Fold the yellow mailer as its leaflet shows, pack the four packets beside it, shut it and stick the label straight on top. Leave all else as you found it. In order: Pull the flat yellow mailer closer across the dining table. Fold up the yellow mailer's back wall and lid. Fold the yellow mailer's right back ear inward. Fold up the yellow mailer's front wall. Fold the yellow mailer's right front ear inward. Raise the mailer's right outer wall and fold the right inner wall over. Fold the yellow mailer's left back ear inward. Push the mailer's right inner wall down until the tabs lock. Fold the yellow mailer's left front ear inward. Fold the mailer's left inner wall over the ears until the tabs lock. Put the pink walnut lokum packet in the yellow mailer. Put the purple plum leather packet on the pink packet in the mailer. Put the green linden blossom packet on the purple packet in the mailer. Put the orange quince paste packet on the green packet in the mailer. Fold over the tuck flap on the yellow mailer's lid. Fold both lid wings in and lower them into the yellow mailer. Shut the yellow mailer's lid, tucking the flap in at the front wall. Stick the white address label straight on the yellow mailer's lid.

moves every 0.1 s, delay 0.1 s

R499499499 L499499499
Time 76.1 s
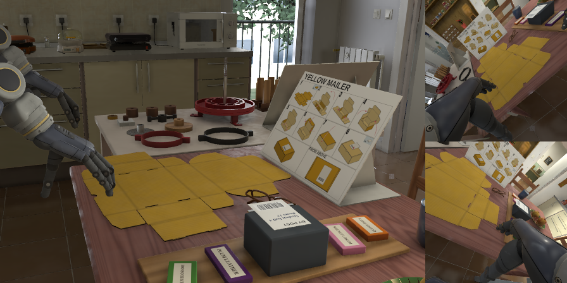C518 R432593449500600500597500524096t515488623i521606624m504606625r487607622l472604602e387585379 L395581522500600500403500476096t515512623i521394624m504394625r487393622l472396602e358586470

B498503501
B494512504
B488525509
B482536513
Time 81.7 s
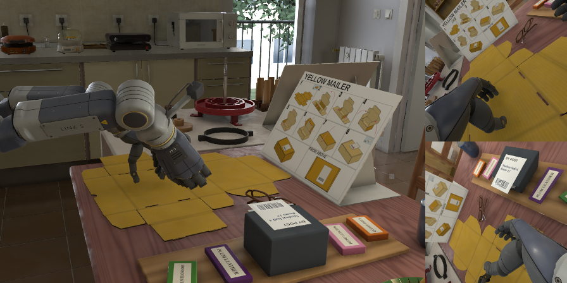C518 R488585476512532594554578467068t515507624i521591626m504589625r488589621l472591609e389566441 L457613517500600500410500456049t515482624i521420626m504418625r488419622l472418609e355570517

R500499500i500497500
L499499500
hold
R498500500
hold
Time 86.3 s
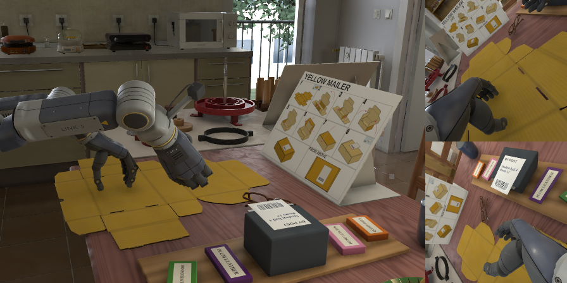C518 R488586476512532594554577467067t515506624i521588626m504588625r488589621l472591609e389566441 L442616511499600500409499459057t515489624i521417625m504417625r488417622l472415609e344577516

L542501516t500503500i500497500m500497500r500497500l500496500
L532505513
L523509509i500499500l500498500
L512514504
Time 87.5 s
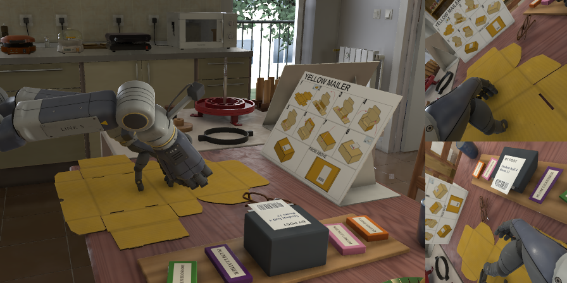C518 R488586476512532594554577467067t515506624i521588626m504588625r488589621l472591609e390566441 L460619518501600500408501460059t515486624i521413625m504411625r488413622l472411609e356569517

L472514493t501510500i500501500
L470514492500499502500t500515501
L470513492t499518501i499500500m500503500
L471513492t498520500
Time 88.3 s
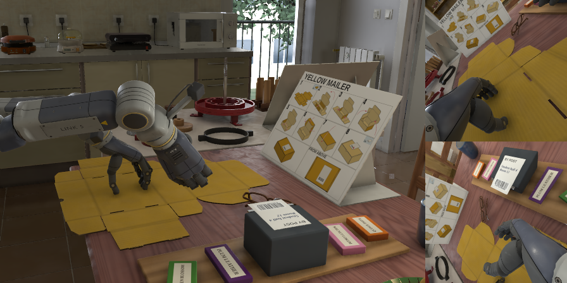C518 R488585476512532594554577467067t515506624i521588626m504588625r488589621l472591609e390566441 L443619512501600499409501458061t517489625i521414625m504413625r488413622l472411609e341579516

L484514497t497517498
L488513498t499498500i500502500m500504500
Lt501480501i500508500m500508500
Lt502467500i500514500m500511500
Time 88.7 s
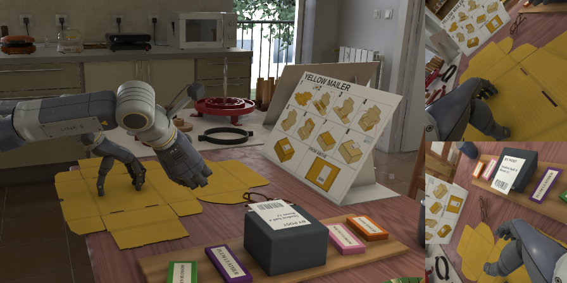C518 R488585476512532594554578467067t515506624i521588626m504588625r488589621l472591609e390566441 L440620511502600500409502459078t514504624i521413625m504409625r488413622l472411609e338580516

Lt502458496i500518499m500512500
Rt500501500i500501500r500499500l500498500 L495511501t502466497i500514499m500507500
R501503500498497500500t500506500i500498500m500499500 L496503504t502478498i500505500m500501500
R501505500496493499500t500502500m500498500r500498500l500498500 L497493509t501494499i500497500m500498500
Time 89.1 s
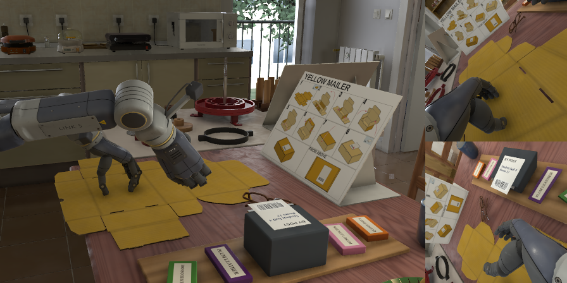C518 R488585476512532594554577467067t515506624i521588626m504588625r488588621l472589609e390565441 L439620511500600499409500459033t516472623i521427624m504421624r488413622l472411609e338580516

R499506499493489497500t500504500 L496488519500500502500t499509502i500494501m500497501
R497506499491486496500t500499500i500498500m500498500r500498500l500499500 L495488529499500503500t499512502m500500501r500505500l500504500
R496507499490485496500 L495492533498500503500t499519501i500491500m500496500r500501500l499499499
R497509499490484496500t499500500i500501500m499500500r500498500l500499500 L497494533498500503500t500511501i500497500m500501500r500505500l500504500
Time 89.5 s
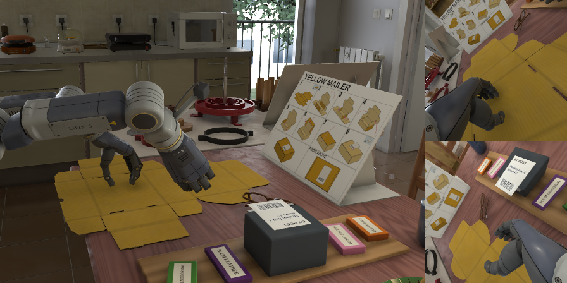C518 R487589476497542591563571469062t515509624i521585626m504586625r488586621l472588609e394563439 L438616521496600499409496459043t515478624i521422625m504419625r488415622l473414610e339580519

R499510499490484496500i500499500m500499500 L498495533499501503500t500510500i500495500m500497500r500499500l500499500
R498511500490485496500t500501500i500501500m500499500l500499500 L497496532499501503500t500503500i500499500m500499500l500501500
R497510500489485496500t500505500i500497500 L497497532499500503500t500502500r500499500
R497510500489485495500t500501500m500498500r500498500l500499500 L497497532499500503500m500501500l500501500
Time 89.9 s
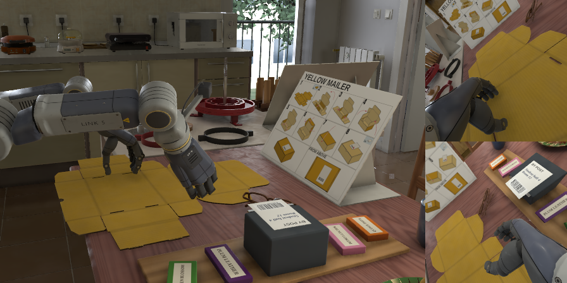C518 R486595475479556580574563475061t515509624i521585626m504585625r488585621l472587609e399559437 L437614535492600496409491460058t515489624i521417625m504416625r488416622l472414609e341578523

R497510500490486494500t500504500i500498500m500499500 L497497533499500503500m500501500r500501500
R497511500489486494500t500499500i500498500m500497500l500498500 L497497534499500503500t500499500i500501500m499500500l500501500
R497511500489485494500t500504500m500499500 L497497534498500503500m500501500r500501500
R496511500489486494500t501500500i500498500m500497500r499498500l500498500 L497497535498500503500m499500500r500502500l500501500
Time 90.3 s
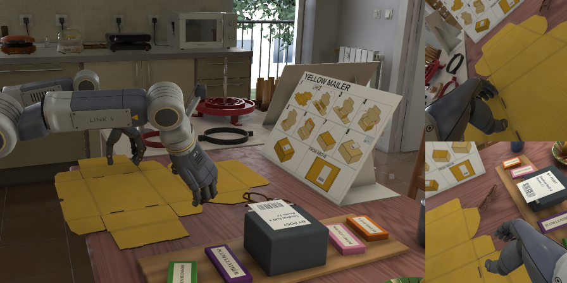C518 R485600475468571563583553483056t515512624i521583626m504583625r488583621l472585609e401557436 L436613550487599494409486460058t515490624i521417625m504417625r488416622l472415609e344575528

R495513500489486493500t500504500m500499500 L496498538499501504500t500495500i500502500m500502500
R495513501490486493500t500499500i500499500m500498500l500499500 L496498539499501504500t500498500m500502500r500502500l500502500
R495514500491488494500i500499500r500499500 L496499539498500504500t500495500i500503500
R495516499492490494500t500499500 L496502536499500503500t500501500i500501500
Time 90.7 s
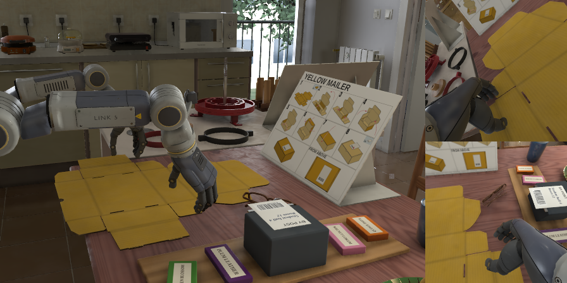C518 R483606474464583543590542494052t515514624i521581626m504581625r487582622l472583609e401558436 L434612567481598492410479461053t515487624i521419625m504419625r488418622l472417609e349569536

R494518499495494496500 L496507525499500502500t500501500
R494517498498498498500 L496512512500500501500
R492513497 L493512502
R489508496 L488509497
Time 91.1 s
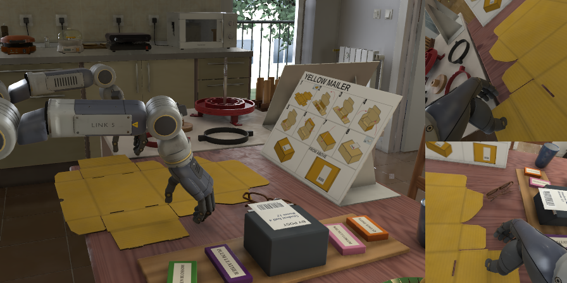C518 R481614473465587535593538499053t515513624i521581626m504581625r487581622l472583609e398561435 L433616576478597490411476462053t515487624i521420625m504419625r488419622l472417609e350568538

R484504494500500500500 L483505494
R480501493 L479501493
R477501493 L475500492
R476501493 L473500491
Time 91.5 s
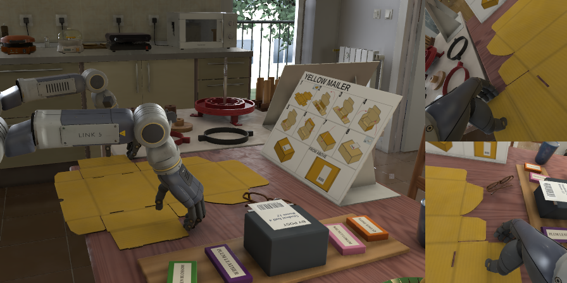C518 R475616471466587535593537499052t515513624i521581626m504581625r488581621l472583609e390568434 L425618574478597491411476462053t515487624i521419625m504419625r488419622l472417609e342574535

R476500493 L474500491
R477500493 L475500491
R480501494 L477500492
R483501494 L481500493
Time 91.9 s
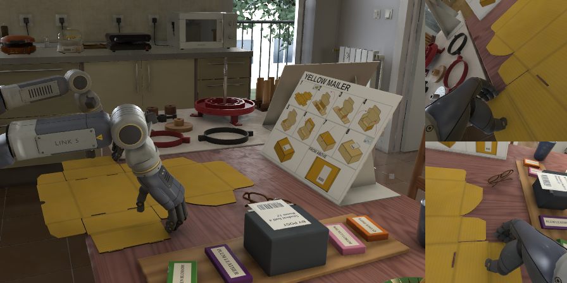C518 R465616468466587535593537499052t515513624i521581626m504581625r488581621l472583609e382575432 L414618570478597491411477461053t515487624i521419625m504419625r488419622l472417609e334579530

R487501496 L486500495
R491499498 L491499497
R497489500r500500501 L497490498
R504479502501501501500t500499500i500501500r500501501l500501500 L502480496
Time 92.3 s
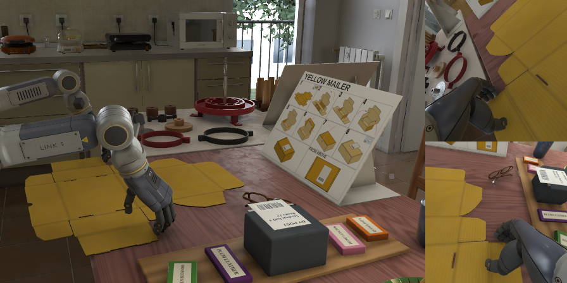C518 R460615467465587535593538499052t515513624i521581626m504581625r487581621l472583609e379576431 L409618568478597491411476462053t515487624i521419625m504419625r488419622l472417609e331581529

R510477503504505503500m500501500r500501500 L505481483501500498500
R512481504507508505500t500498500 L505490468501500497500
R514483505510511507500i500501500l500501500 L503497456501500496500
R516484504511513507500t500498500i500502500m500502500r500501500l500501500 L503499450502500495500
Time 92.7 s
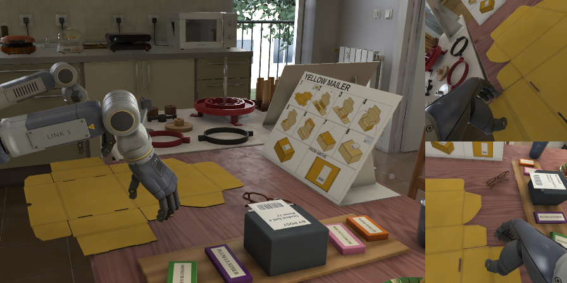C518 R465606469464582544590543494054t515512624i521581626m504581625r487582622l472584609e386572434 L411612559481598492410479461053t515487624i521420625m504419625r488419622l472417609e329582524

R516485505511514507500 L503500447502499495500
R516486506511514507500t500498500m500502500r500502500l501502500 L503500448502499495500
R515487506511514506500t500499500 L503501450502500496500
R515488506511514505500t500498500i500501500m500501500r500502500 L503501451502500496500
